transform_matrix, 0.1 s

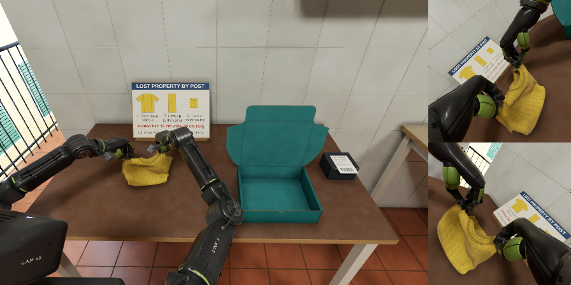R 676 -78 951, 23 17 -96, 77 57 29, 0, tips 15 48 121, 22 56 125, 5 55 125, -12 50 122, -28 52 109. L 639 56 947, 24 -13 -96, -85 45 -28, 0, tips 14 -49 120, 21 -59 126, 4 -57 126, -13 -51 122, -28 -53 109. Base. Camera -92 -309 1572, 80 2 -60, 1 -100 -1
right matrix: -0.596 0.769 0.230 0.676 0.803 0.571 0.171 -0.078 0.000 0.287 -0.958 0.951; gripper: 0.000; thumb: 0.015 0.048 0.121; index: 0.022 0.056 0.125; middle: 0.005 0.055 0.125; ring: -0.012 0.050 0.122; little: -0.028 0.052 0.109
left matrix: -0.472 -0.847 0.244 0.639 -0.881 0.453 -0.133 0.056 0.002 -0.278 -0.961 0.947; gripper: 0.000; thumb: 0.014 -0.049 0.120; index: 0.021 -0.059 0.126; middle: 0.004 -0.057 0.126; ring: -0.013 -0.051 0.122; little: -0.028 -0.053 0.109
base: 0.000 0.000 0.000

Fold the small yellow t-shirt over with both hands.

right matrix: -0.572 0.772 0.277 0.648 0.821 0.537 0.197 -0.078 0.003 0.340 -0.940 0.948; thumb: 0.021 0.080 0.099; index: 0.020 0.033 0.114; middle: 0.005 0.043 0.118; ring: -0.013 0.050 0.122; little: -0.028 0.053 0.109
left matrix: -0.472 -0.832 0.292 0.616 -0.881 0.445 -0.159 0.055 0.002 -0.333 -0.943 0.943; thumb: 0.021 -0.080 0.100; index: 0.020 -0.034 0.113; middle: 0.005 -0.044 0.119; ring: -0.013 -0.052 0.122
